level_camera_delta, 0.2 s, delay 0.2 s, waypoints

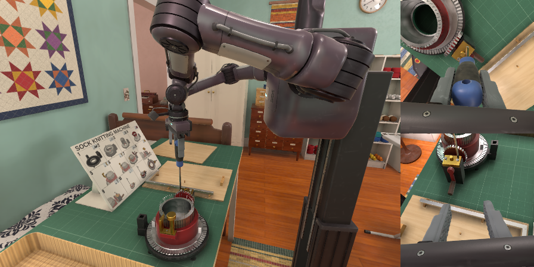R -109 336 892, 4 64 -76, -100 0 -6, 44. L -74 294 676, 0 100 1, -39 0 92, 33. Base. Camera 560, 0 32 95, 100 0 0

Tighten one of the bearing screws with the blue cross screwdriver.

R500500500500499500500 L502500500500391500467 B500501500
